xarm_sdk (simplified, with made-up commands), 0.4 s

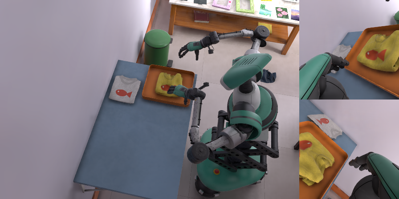R 451 -319 162, 17 3 -99, 97 17 17, 96, tips 15 -12 123, 21 103 125, 3 107 125, -13 107 122, -28 104 102. L 462 14 159, 14 -10 -99, -82 55 -17, 96, tips 15 12 123, 21 -104 125, 4 -107 125, -12 -107 122, -27 -102 104. Base. Camera 444 1168 1705, 10 -57 -81, -98 -22 4
right.set_servo_cartesian([450.7, -319.1, 161.5, 170.1, -0.2, 100.2])
right.set_gripper_position(850)
right.move_thumb(15.0, -12.2, 123.0)
right.move_index(20.7, 102.7, 125.2)
right.move_middle(3.5, 106.7, 125.3)
right.move_ring(-12.6, 106.6, 121.8)
right.move_little(-28.2, 104.5, 102.2)
left.set_servo_cartesian([462.2, 13.5, 159.1, -170.4, -0.2, -123.8])
left.set_gripper_position(850)
left.move_thumb(14.7, 12.3, 122.9)
left.move_index(21.2, -104.0, 124.8)
left.move_middle(4.0, -106.7, 125.4)
left.move_ring(-12.5, -106.9, 121.7)
left.move_little(-27.4, -101.9, 103.6)
base.move(0.0, 0.0, 0.0)

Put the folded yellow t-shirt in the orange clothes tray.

finish()
